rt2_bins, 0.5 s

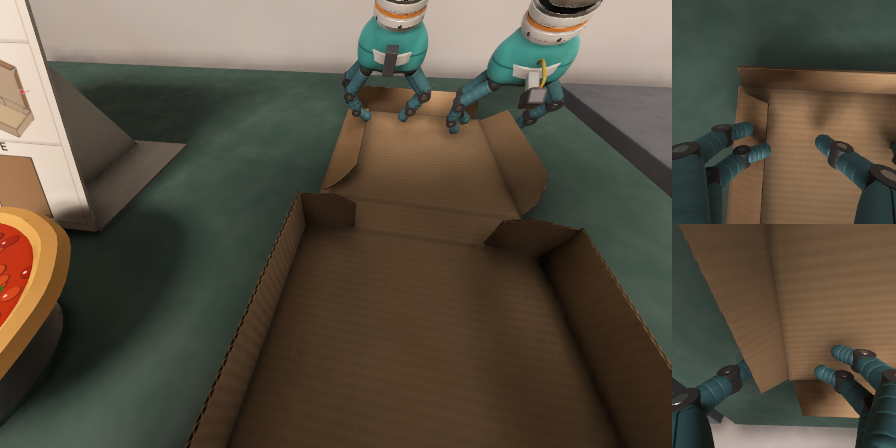R 569 -266 23, 33 -17 -93, 25 96 -9, 70, tips 0 -39 140, 12 57 141, -12 40 142. L 601 -78 29, 36 -3 -93, -18 -98 -4, 55, tips 0 42 141, 12 -40 142, -12 -21 140. Base. Head 0 50. Camera 183 0 217, 65 0 -76, 0 -100 0

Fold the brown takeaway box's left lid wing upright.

0 128 128 129 128 128 128 118 128 126 128 128 114 129 128 128 128 129 127 117 144 124 134 111 128 128 128 128 128 128 128 114 127 128 128 128 128 128
